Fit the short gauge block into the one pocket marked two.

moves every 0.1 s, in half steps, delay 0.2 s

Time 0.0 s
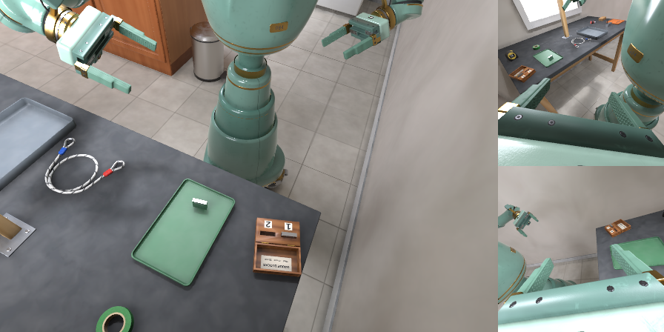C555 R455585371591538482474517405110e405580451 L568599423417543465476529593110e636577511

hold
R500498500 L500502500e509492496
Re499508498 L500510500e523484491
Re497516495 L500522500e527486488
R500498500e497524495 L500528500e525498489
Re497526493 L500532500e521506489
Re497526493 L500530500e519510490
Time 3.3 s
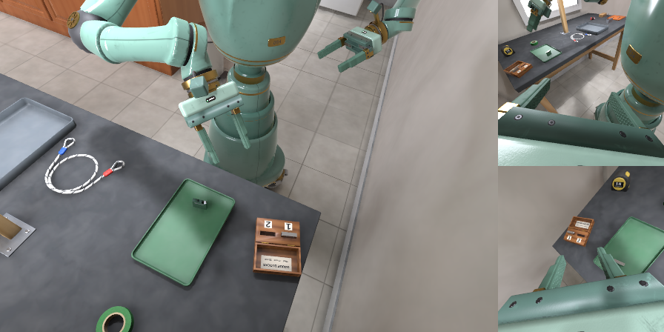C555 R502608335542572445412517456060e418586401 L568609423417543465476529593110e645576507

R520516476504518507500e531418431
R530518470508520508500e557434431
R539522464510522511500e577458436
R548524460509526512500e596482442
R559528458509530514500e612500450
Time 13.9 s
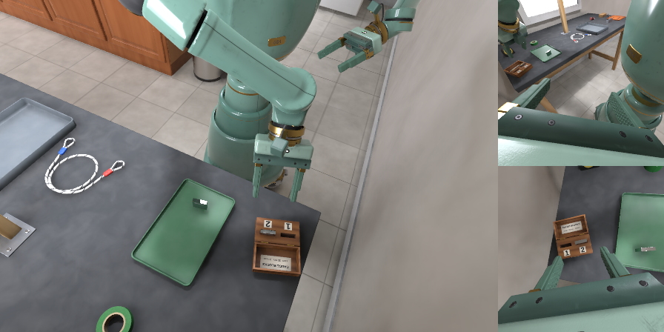C555 R525627322496586450400501509070e466545364 L568610423417543465476529593110e645576507

hold
hold
hold
hold
R500498502
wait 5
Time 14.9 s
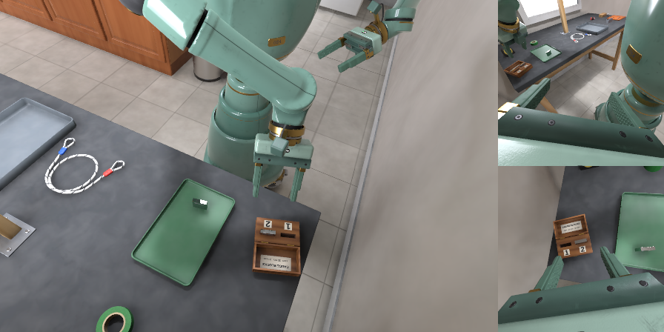C555 R526627323496586450400501509070e466544364 L568609423417543465476529593110e645576507

hold
hold
hold
hold
hold
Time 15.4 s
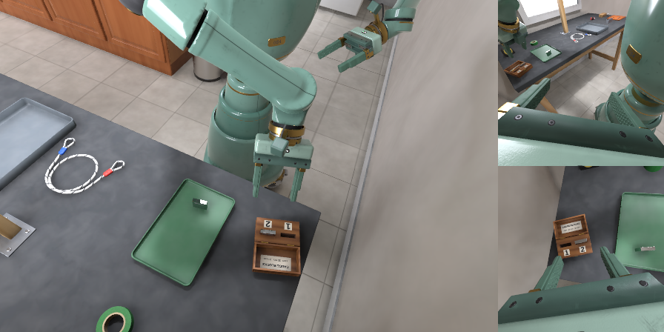C555 R526627323496586450400501509070e466544364 L568609423417543465476529593110e645576507

done
